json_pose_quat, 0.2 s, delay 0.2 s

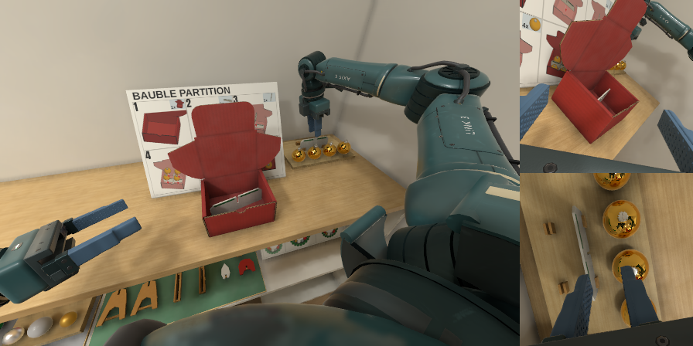R 476 -531 928, -8 -24 -97, -96 27 1, 30. L 381 47 964, 24 -97 -7, -90 -25 35, 110. Base. Camera 101 -47 1207, 65 -43 -63, -55 -84 0
{"right": {"position": [0.476, -0.531, 0.928], "rotation": [0.107, 0.600, -0.790, 0.072], "gripper": 0.030}, "left": {"position": [0.381, 0.047, 0.964], "rotation": [0.509, 0.648, -0.339, 0.453], "gripper": 0.110}, "base": [0.000, 0.000, 0.000]}

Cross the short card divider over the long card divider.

{"right": {"position": [0.497, -0.546, 0.928], "rotation": [0.107, 0.592, -0.795, 0.076]}}
